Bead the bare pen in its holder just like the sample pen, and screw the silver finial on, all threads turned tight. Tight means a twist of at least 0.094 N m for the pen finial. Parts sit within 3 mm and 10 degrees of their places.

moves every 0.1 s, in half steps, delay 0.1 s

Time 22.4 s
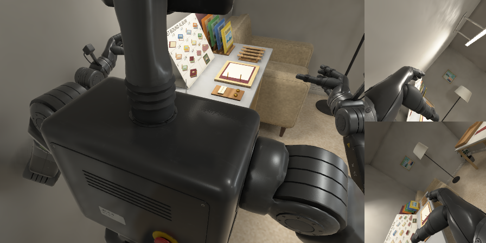C541 R598589411446499584584508554096t515488623i521606624m504606625r487607622l472604602e600632291 L456583461590495543542532415096t515512623i521394624m504394625r487393622l472396602e396639362

hold
B500499502
B500495507
L502498500 B500490514
B501485521
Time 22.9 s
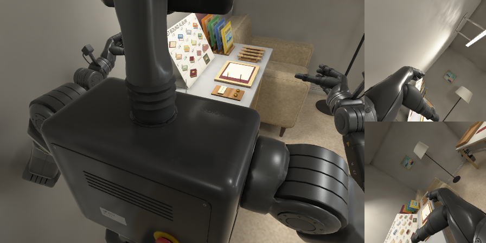C541 R597589412444499583583508555096t515488623i521606624m504606625r487607622l472604602e602632293 L455583459589495545544531416096t515512623i521394624m504394625r487393622l472396602e397639359

B502481527
B502477533
L502500502 B502472540
B502468546
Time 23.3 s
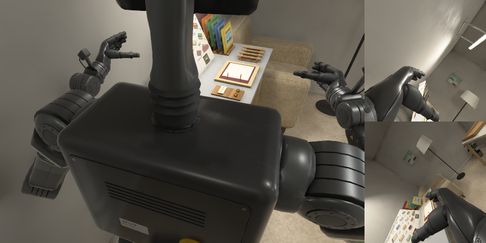C541 R597590419436499577577508564096t515488623i521606624m504606625r487607622l472604602e614632301 L450583452584495553552532421096t515512623i521394624m504394625r487393622l472396602e403639346

B503464551
B503461556
B504458561
B505454567
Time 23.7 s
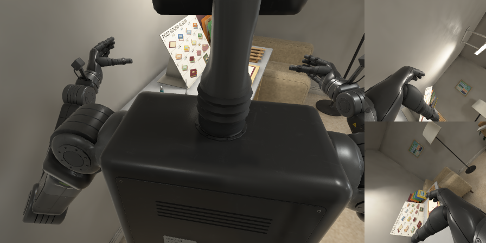C541 R594589431424499565565508576096t515488623i521606624m504606625r487607622l472604602e631632317 L444583437574495567565532431096t515512623i521394624m504394625r487393622l472396602e415639325

R504500503 B505451570
B505449573
B506447576
B506445579
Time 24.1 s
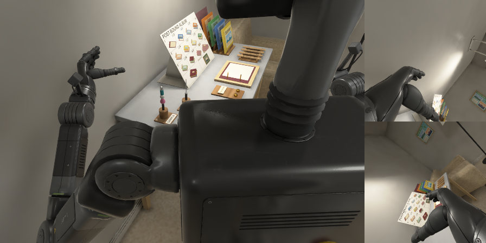C541 R588589445411499546546508588096t515488623i521606624m504606625r487607622l472604602e649631343 L440583418557495582579532447096t515512623i521394624m504394625r487393622l472396602e437639302

B506445580
B507443583
B507442584
B506442583
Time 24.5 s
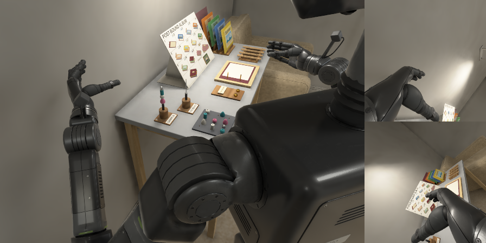C541 R577589459403499523523508597096t515488623i521606624m504606625r487607622l472604602e661631375 L440583396535495594589532469096t515512623i521394624m504394625r487393622l472396602e466639283

B506442583
B507444581
B507445580
B506446579
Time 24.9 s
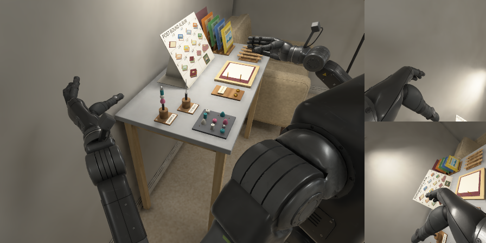C541 R563589470400499498498508600096t515488623i521606624m504606625r487607622l472604602e666631409 L447583374510495599594532492096t515512623i521394624m504394625r487393622l472396602e500639272

B505447577
B505449573
B505452569
B505454565
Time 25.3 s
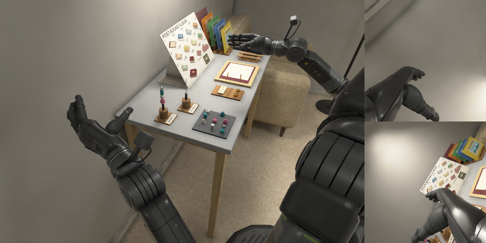C541 R548589476403499475475508596096t515488623i521606624m504606625r487607622l472604602e662631441 L456583357487495599594532514096t515512623i521394624m504394625r487393622l472396602e532639269

B504459559
B503461556
B503465550
B503469544
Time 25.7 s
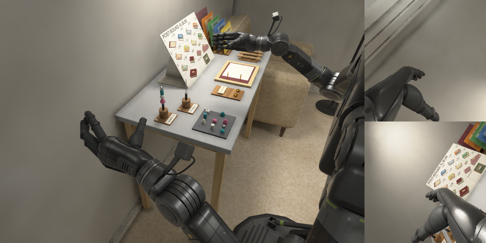C541 R536589479409499459459508591096t515488623i521606624m504606625r487607622l472604602e654631463 L466583346470495595590532530096t515512623i521394624m504394625r487393622l472396602e556639272

B502474539
B501478533
B501482525
B501486519
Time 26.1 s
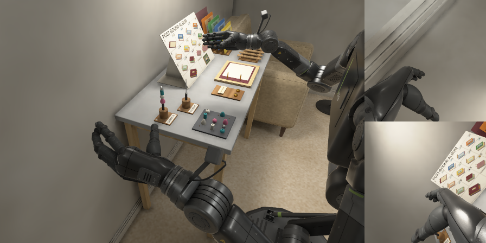C541 R529590479414499450450508586096t515488623i521606624m504606625r487607622l472604602e648631476 L473583340461495592587532539096t515512623i521394624m504394625r487393622l472396602e569639275

B500491513
hold
hold
hold
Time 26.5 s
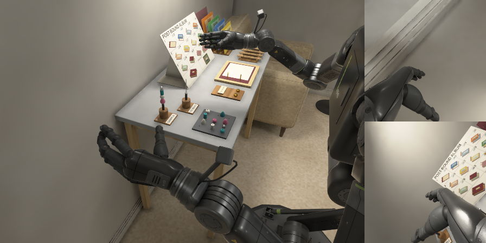C541 R527590479415499448448508585096t515488623i521606624m504606625r487607622l472604602e647631479 L475583338459495591586532541096t515512623i521394624m504394625r487393622l472396602e572639276

hold
hold
hold
hold
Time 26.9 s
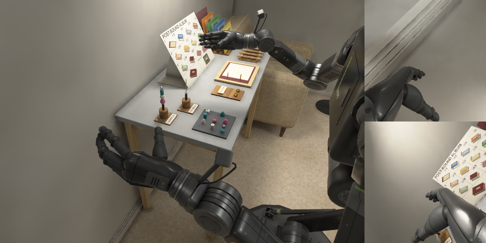C541 R527589479415499448448508585096t515488623i521606624m504606625r487607622l472604602e647631479 L474583338459495591586532541096t515512623i521394624m504394625r487393622l472396602e572639276

Ri498500500m500487500r500495501
Ri496500500m500461491r500472499l501485506
Ri495500500m501444468r501440477l505454502
Rm502455454r502443452l507438477
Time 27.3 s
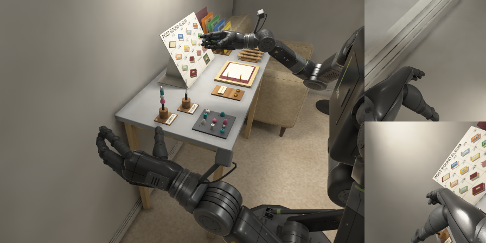C541 R527589479415499448448508585082t515488623i517606624m504564613r485571618l473583609e647631479 L474583338459495591586532541096t515512623i521394624m504394625r487393622l472396602e572639276

Ri498500500m502479461r505469448l506455454
Rm501495481r502494470l504484459
Rr500500493
Rm500500498r500500498l501500497
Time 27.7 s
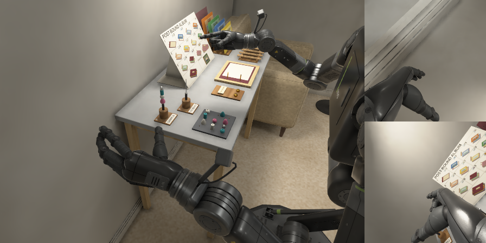C541 R527589479415499448448508585072t515488623i515605624m506543575r490540568l478539562e647631479 L474583338459495591586532541096t515512623i521394624m504394625r487393622l472396602e572639276

Rm500500499r500500498l501500498
R500498498496498501500
R499494492490496503500
R498490486481492507500l500500499e500498502
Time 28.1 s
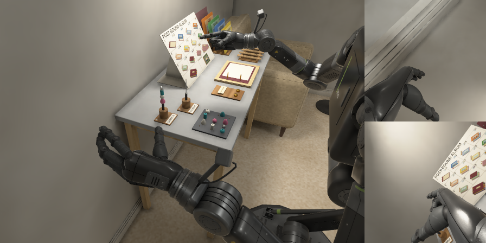C541 R527589478416496447447510584072t515488623i515606624m506543574r490540566l479539560e646632478 L474583338459495591586532541096t515512623i521394624m504394625r487393622l472396602e572639276

R497486480473488508500e501496504
R499482476463486509500e501496504
R500476472455482510500e501496504
R502474467447478509500e501494504
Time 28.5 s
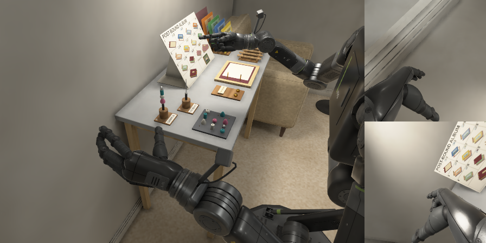C541 R527584473423476442437528572072t515488623i515606624m506543574r490540566l479539560e646631479 L474583338459495591586532541096t515512623i521394624m504394625r487393622l472396602e572639276

R504470469437476510500e501494506
R504468471429474509500e501494506
R505466475420470506500e499494506
R508464481412468505500e501492508
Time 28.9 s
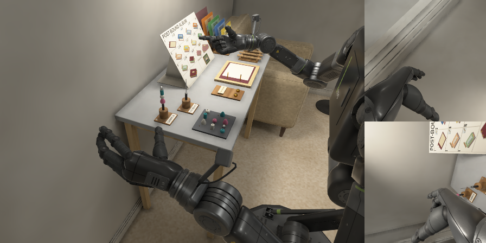C541 R529576467436441450423554536072t515488623i515606624m506543574r490540566l479539560e646630480 L474583338459495591586532541096t515512623i521394624m504394625r487393622l472396602e572639276

R506468487406466504500e501492508
R505472493399464501500e501492508
R502478502393462498500e501490508
R499486508388460494500e501492508
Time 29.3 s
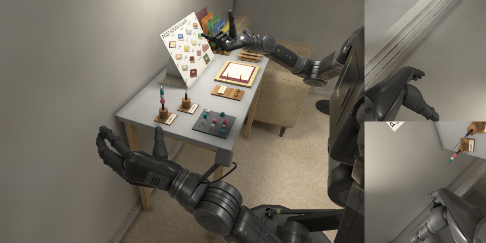C541 R530569467444418490423556470072t515488623i515606624m506543574r490540566l479539560e646628482 L474583338459495591586532541096t515512623i521394624m504394625r487393622l472396602e572639276

R496494513386460490500e499494508
R492506515382460489500e499496506
R488516516379460487500e499494504
R484528516377460483500e499496504
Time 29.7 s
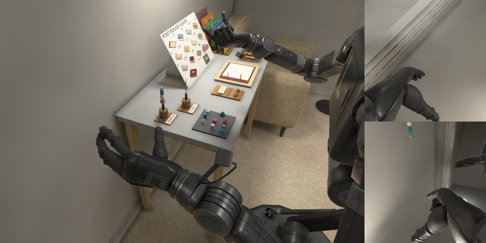C541 R528571472432439540444507417072t515488623i515606624m506543574r490540566l479539560e646626483 L474583338459495591586532541096t515512623i521394624m504394625r487393622l472396602e572639276

R482540514377462481500e499496504
R481552510374466480500e501494506
R482558502378470479500e501492506
R483564496380474477500
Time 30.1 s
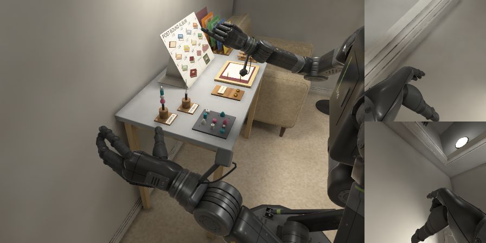C541 R524584474414498551461438432072t515488623i515606624m506543574r490540566l479539560e646625485 L474583338459495591586532541096t515512623i521394624m504394625r487393622l472396602e572639276

R487568492382478475500
R490570485386482474500e501490506
R493570479392488473500e501488510
R499568476395492471500e499490508
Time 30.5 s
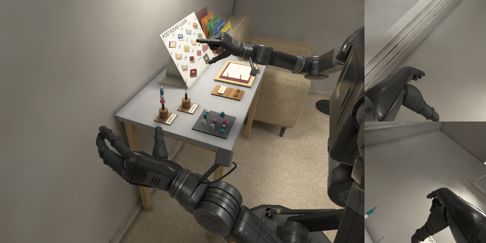C541 R521602470414547517451413495072t515488623i515606624m506543574r490540566l479539560e646624486 L474583338459495591586532541096t515512623i521394624m504394625r487393622l472396602e572639276

R503566473403496470500e501492506
R506560471412500471500e501490506
R510556470420502472500e501492506
R512552470428504471500e501494506
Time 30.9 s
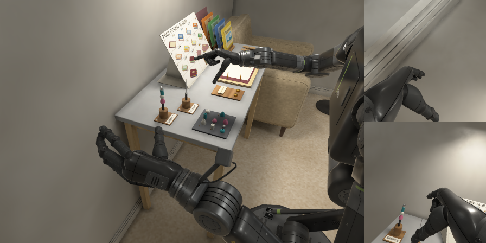C541 R523616462426563476434441547072t515488623i515606624m506543574r490540566l479539560e646622487 L474583338459495591586532541096t515512623i521394624m504394625r487393622l472396602e572639276

R513546472434506472500e499492506
R513538476444506475500e501492506
R514534480455506478500e501494504
R514528482463506480500e501496504
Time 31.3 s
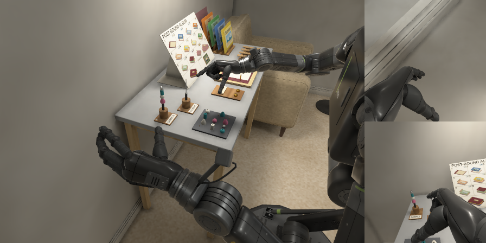C541 R526626455437560451429481568072t515488623i515606624m506543574r490540566l479539560e647621487 L474583338459495591586532541096t515512623i521394624m504394625r487393622l472396602e572639276

R510520485472504483500e499496504
R507514489478504487500e498496502
R503508494487502492500
R502504498
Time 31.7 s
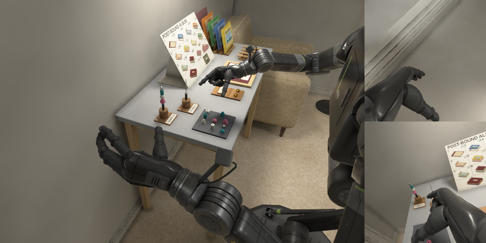C541 R528629452441557443430500572072t515488623i515606624m506543574r490540566l479539560e646621488 L474583338459495591586532541096t515512623i521394624m504394625r487393622l472396602e572639276

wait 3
R500500500
R502500500t500504501i500497501
R504502498505500495500t500509502i500491502
R507504495511500489500t500511501i500489501
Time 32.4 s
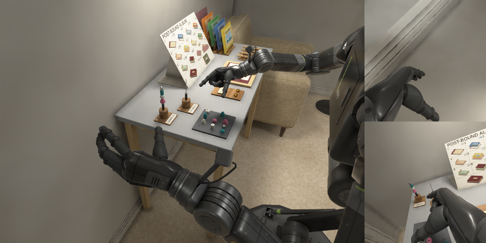C541 R529629452442558443430500571068t515490624i515604624m506543574r490540566l479539560e646620488 L474583338459495591586532541096t515512623i521394624m504394625r487393622l472396602e572639276

R511506493516500484500t500512500i500488499
R513506490520498481500t500510495i500489492
R515510488521498477500t500510490i500487485
R516512486525498475500t501511483i501489484
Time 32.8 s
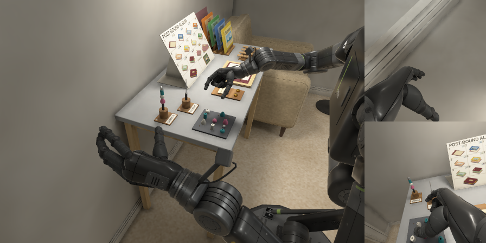C541 R532631450450572451430499571043t515506622i515585620m506543574r490540566l479539560e641619489 L474583338459495591586532541096t515512623i521394624m504394625r487393622l472396602e572639276

R518514486525500475500t501510486i501490490
R518516486525500473500t500511492i501491497
R518518486525498473500t499504498i500498499
R517520488525498475500t500500499i500499500
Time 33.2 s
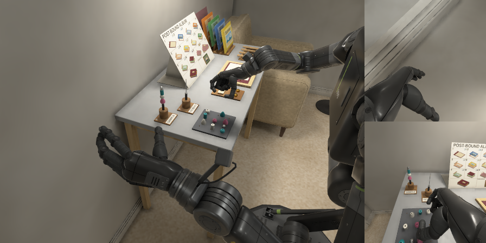C541 R536636448466588466429500571023t516519607i517572608m506543574r490540566l479539560e632619488 L474583338459495591586532541096t515512623i521394624m504394625r487393622l472396602e572639276

R516524486525498475500t500503500i500498500
R516526486525498475500t501503500
R516528486525498475500e450502488
R515528488523500475500t500502500
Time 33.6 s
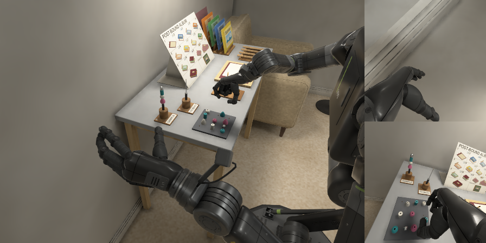C541 R541641445483597484428499570020t517522607i517570608m506543574r490540566l479539560e621621486 L474583338459495591586532541096t515512623i521394624m504394625r487393622l472396602e572639276

R513528490520500479500t500507498i501493498m500500498r500500498l500501498
R509528493516498484500t500502500i500499500m500501500r499500500l500501500
R506530497t501499500m500500501
R504526499t500498501m500500501r500500501l500500501
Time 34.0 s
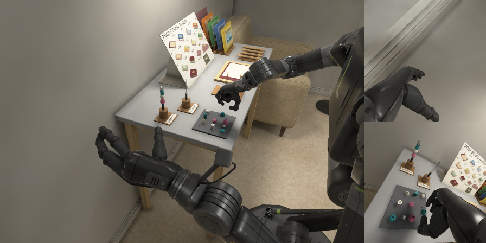C541 R544648444497600497428500569015t517526606i517567607m506544574r490540566l479540559e616622483 L474583338459495591586532541096t515512623i521394624m504394625r487393622l472396602e572639276

R504518499
Ri500501500
R500500502
hold
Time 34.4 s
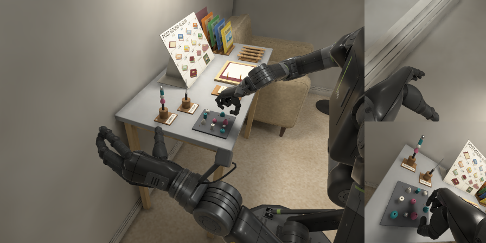C541 R544651443497600497428500569017t517524607i517570607m506544574r490540566l478540560e617623482 L474583338459495591586532541096t515512623i521394624m504394625r487393622l472396602e572639276

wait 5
R500498502
hold
hold
R502516500500502500500
R504534499
R506544497500502500500
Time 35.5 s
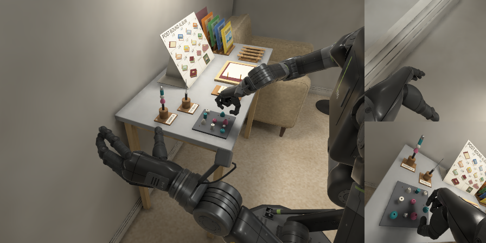C541 R544654443498600497428500570017t517524607i517570607m506544574r490540566l478540560e619624482 L474583338459495591586532541096t515512623i521394624m504394625r487393622l472396602e572639276

R503544496500504500500
R499538494
R495528495e499504496
R496520497
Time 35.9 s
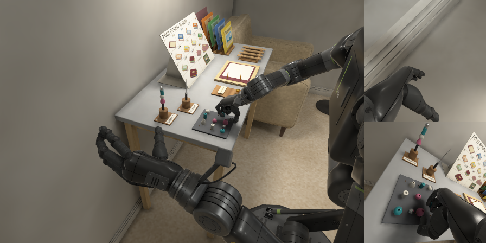C541 R545663442498600497430500571017t517524607i517570607m506544574r490540566l478540560e620627480 L474583338459495591586532541096t515512623i521394624m504394625r487393622l472396602e572639276

R496514499
R500510500
hold
R500500502
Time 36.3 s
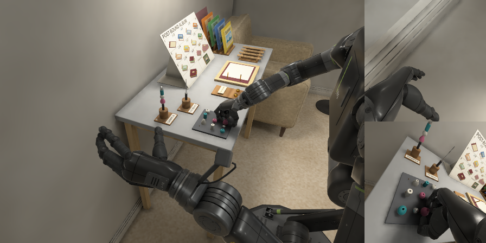C541 R544666442498600498430500571017t517524607i517570607m506544574r490540566l478540560e620627480 L474583338459495591586532541096t515512623i521394624m504394625r487393622l472396602e572639276

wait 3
R500498500
Rt500503500i500497500
Rt501505499i501495500
hold
R500500500t501503500i501495500
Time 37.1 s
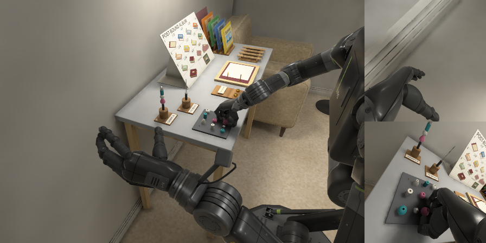C541 R544665442498600498430500571012t517528606i518566608m506544574r490540566l478540560e620627480 L474583338459495591586532541096t515512623i521394624m504394625r487393622l472396602e572639276

Ri500495500
Rt500501500i500495500
Rt500498500i500499500
Rt500501499i501498499m500500499r500500499l501500499
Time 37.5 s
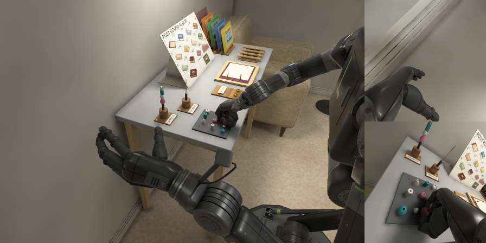C541 R544666441498600498430500571008t518529606i518562608m506544574r490540566l478540560e620628479 L474583338459495591586532541096t515512623i521394624m504394625r487393622l472396602e572639276

R500498502t500503498i501497498m500500497r500500497l501500497
R500492502
R500482502t500504499i500496499m500500497r500500497l500500497
R500470502m500500497r500500497
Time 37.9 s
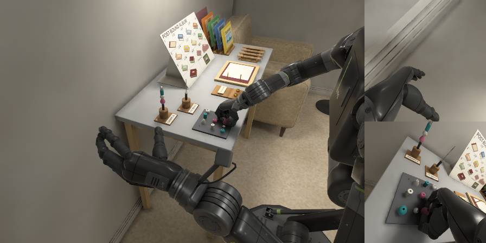C541 R544664442498600497430500571007t518530606i518562608m506544571r490540563l479540557e619627480 L474583338459495591586532541096t515512623i521394624m504394625r487393622l472396602e572639276

R497458504i500495498m500500497r500500497l500500498
R482448518500496500500m500500497r500500497l501501498
R466442537500490500500
R451442555500486500500i501495498m500500497r500501498l500501498
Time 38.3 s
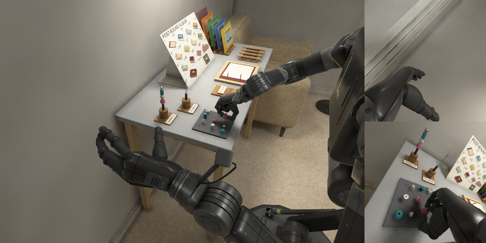C541 R541655444498600498428500569007t518531607i518562608m506544568r490540560l479540554e616623482 L474583338459495591586532541096t515512623i521394624m504394625r487393622l472396602e572639276

R440442566500484500500e482452531
R436444571500484500500e481450529
R434446569500482500500m500501498r500501499l500501498
R432448571500482500500
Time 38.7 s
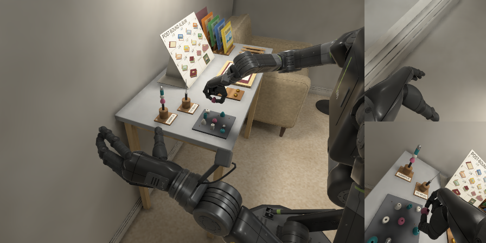C541 R528643458499600498420500560007t518531607i518562608m506544565r490541558l479541553e612613488 L474583338459495591586532541096t515512623i521394624m504394625r487393622l472396602e572639276

R435452573500482502500
R435456573500482502500r499501499
R436458571500484502500
R445466557500486502500
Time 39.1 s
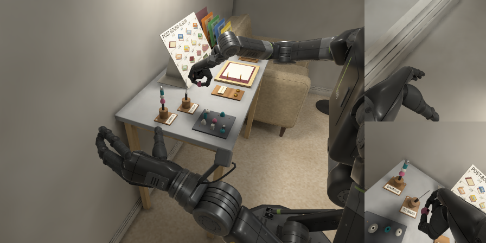C541 R513633473499600497413501549007t518531607i518562608m506545564r490542557l478542551e606605489 L474583338459495591586532541096t515512623i521394624m504394625r487393622l472396602e572639276

R459476540500488502500
R474484515
R483490494
R493496491
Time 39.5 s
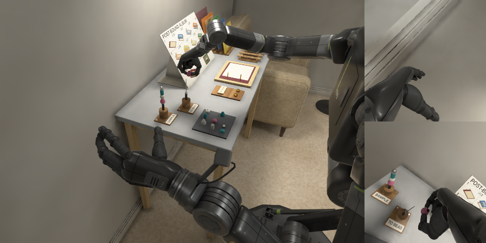C541 R505628480499600497409500542007t518531607i518562608m506545564r490542557l478542551e601602488 L474583338459495591586532541096t515512623i521394624m504394625r487393622l472396602e572639276

R498496496
hold
R502498500
hold
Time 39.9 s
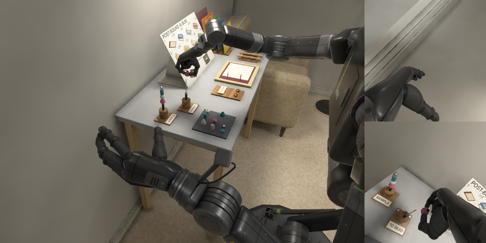C541 R504628479498600497410500543007t518531607i518562608m506545564r490542557l478542551e600602487 L474583338459495591586532541096t515512623i521394624m504394625r487393622l472396602e572639276

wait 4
R502498500
hold
hold
R499498490496500499500
R495498478494500497500
R495498474493500495500
